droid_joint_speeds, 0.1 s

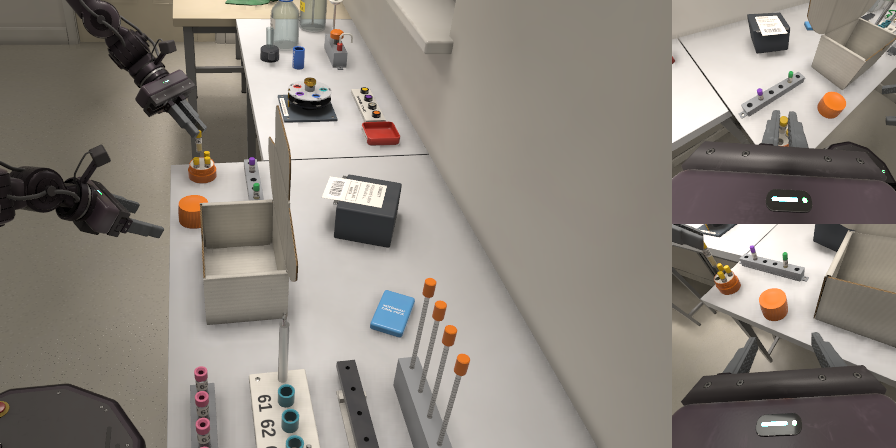R joints 2 15 -85 80 41 -24 -155, 314 94 62, 68 40 -62, 50 -86 0, 78. L joints -7 67 -46 86 0 23 -138, 414 323 112, 60 -56 -57, -69 -73 0, 11. Torso joints 945. Base. Camera 427 -865 776, 19 77 -60, 98 -19 7

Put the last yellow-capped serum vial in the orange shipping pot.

[0.00, 0.00, 0.00, 0.00, 0.00, 0.00, 0.00, 0.29, -0.08, 0.06, 0.01, -0.04, 0.07, 0.10, 0.03, 1.00, 0.000, 0.000, 0.000, 0.00]
